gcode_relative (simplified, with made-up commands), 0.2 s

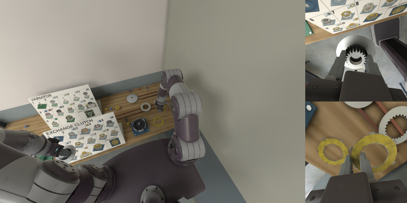R 441 -252 932, 0 0 -100, 80 -60 0, 21. L 264 382 1138, -1 1 -100, -45 -89 0, 45. Base. Camera 10 -24 1755, 54 -20 -82, -34 -94 0

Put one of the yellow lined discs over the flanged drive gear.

T1 G91 G1 X0.0 Y0.0 Z0.0 A0.0 B0.0 C0.0 S9.7
T2 G91 G1 X13.0 Y-46.7 Z-0.5 A0.2 B0.3 C0.0 S33.3
